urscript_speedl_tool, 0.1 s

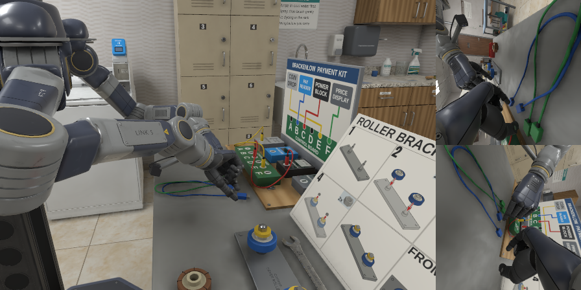R 44 356 625, 59 80 -12, 20 0 98, 18, tips 15 24 124, 15 69 125, 7 44 74, -10 40 66, -21 39 60. L 26 385 762, 67 74 -5, 8 0 100, 25, tips 15 -19 124, 15 -75 125, 7 -44 74, -9 -41 66, -21 -39 60. Base. Camera 426, 0 35 94, 100 0 0

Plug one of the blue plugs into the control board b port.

speedl(in_tool([0.000, 0.000, 0.000, 0.00, 0.00, 0.00]), a=5) # right
rq_move(208) # right
set_thumb([0.000, 0.000, 0.000]) # right
set_index([0.000, 0.000, 0.000]) # right
set_middle([0.000, 0.000, 0.000]) # right
set_ring([0.000, 0.000, 0.000]) # right
set_little([0.000, 0.000, 0.000]) # right
speedl(in_tool([0.022, -0.003, 0.013, 0.29, -0.08, 0.20]), a=5) # left
rq_move(192) # left
set_thumb([0.008, -0.019, 0.000]) # left
set_index([0.000, 0.000, 0.000]) # left
set_middle([0.000, 0.000, 0.000]) # left
set_ring([0.000, 0.000, 0.000]) # left
set_little([0.000, 0.000, 0.000]) # left
set_base([0.000, 0.000, 0.00])
